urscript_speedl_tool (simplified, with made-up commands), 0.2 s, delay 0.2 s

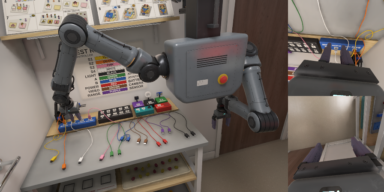R 468 740 1009, 0 100 0, -98 0 -19, 94. L -458 500 872, -4 91 41, -100 0 -9, 32. Base. Camera 1431, -4 41 91, 99 10 0

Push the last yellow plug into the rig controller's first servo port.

right: speedl(in_tool([0.000, 0.000, 0.000, 0.00, 0.00, 0.00]), a=5)
right: rq_move(0)
left: speedl(in_tool([0.132, 0.061, -0.001, 0.02, 0.72, 0.19]), a=5)
left: rq_move(160)
set_base([0.000, 0.000, 0.00])
